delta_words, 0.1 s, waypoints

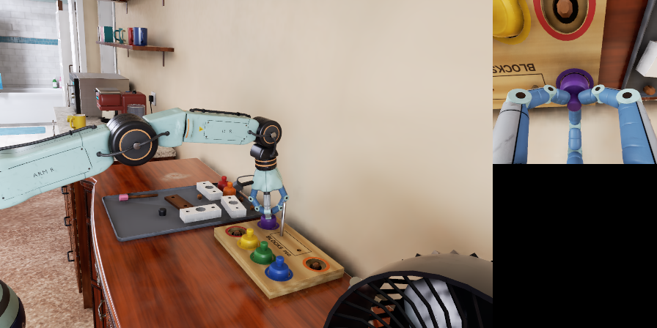R 95 461 990, 14 99 6, 9 -7 99, 14, tips 0 -16 132, 13 7 132, -12 7 132. Base. Camera 1480, 2 30 95, 100 -6 0

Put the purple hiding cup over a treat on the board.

R down 6 tipaway 0 close 14t500506497i494497497m507497496 B501500500
